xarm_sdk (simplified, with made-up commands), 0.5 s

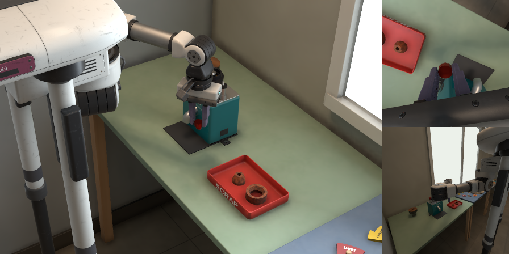R 565 39 154, 0 -1 -100, -60 80 -1, 24. Base. Camera -245 -1120 1212, 44 66 -61, 83 -55 2
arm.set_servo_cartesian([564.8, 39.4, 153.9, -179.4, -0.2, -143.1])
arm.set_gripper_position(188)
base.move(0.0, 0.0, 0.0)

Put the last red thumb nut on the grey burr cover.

arm.set_servo_cartesian([649.8, 79.4, 240.9, -180.1, -0.3, -85.7])
arm.set_gripper_position(0)
base.move(0.0, -0.1, 0.0)
